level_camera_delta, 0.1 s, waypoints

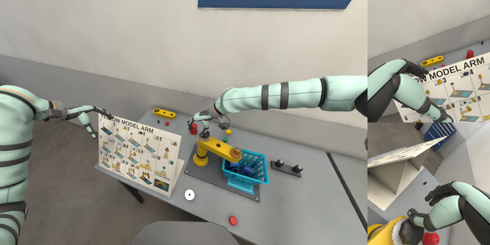R 66 400 364, 0 100 0, -92 0 40, 37, tips 33 23 100, 20 73 105, 6 72 105. L -295 322 314, 42 91 -4, -11 0 -99, 81, tips 13 10 103, 18 -89 104, 3 -90 105. Base. Head 2 40. Camera 631, 0 70 72, 100 0 0

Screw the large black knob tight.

R508502497500492500514t475486504i500500500m500500500 L502500501500500501500i500500500 B500500499
